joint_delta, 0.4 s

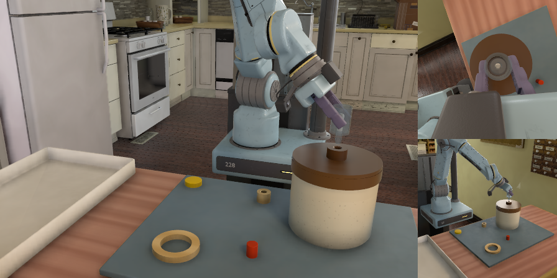R joints 14 24 40 108 29 42 -100, 514 256 1042, 11 68 -72, 99 -17 -1, 33. Torso joints 468. Camera 1270 251 1249, -89 -30 -34, -32 95 0

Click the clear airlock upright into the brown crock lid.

R511516514516527466474467
